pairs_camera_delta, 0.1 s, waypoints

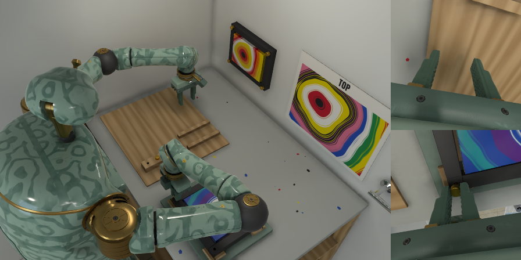R -64 213 1225, -1 68 73, 56 61 -56, 15. L -35 -125 1496, 0 68 74, -82 42 -38, 48. Base. Camera 1118, 0 -68 -74

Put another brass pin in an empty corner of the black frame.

R: position x=-1 y=+8 z=+7 rotation rx=-0.2 ry=+0.0 rz=-0.1 grip=-15 | L: position x=-1 y=+1 z=+0 | base forward=+0 left=+1 turn_left=+0.0
